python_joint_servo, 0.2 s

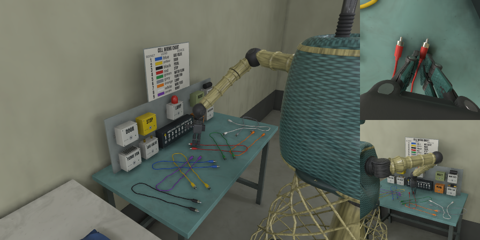R joints 93 33 51 98 -96 -48 33, 739 -141 24, 7 5 -100, 54 -84 0, 14. Torso joints 753. Base. Camera -26 971 775, 58 -71 -40, -79 -61 -3
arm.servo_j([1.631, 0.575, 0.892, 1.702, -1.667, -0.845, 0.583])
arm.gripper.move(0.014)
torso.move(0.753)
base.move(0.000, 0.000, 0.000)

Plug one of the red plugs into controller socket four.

arm.servo_j([1.666, 0.586, 0.897, 1.730, -1.650, -0.869, 0.619])
arm.gripper.move(0.000)
torso.move(0.754)
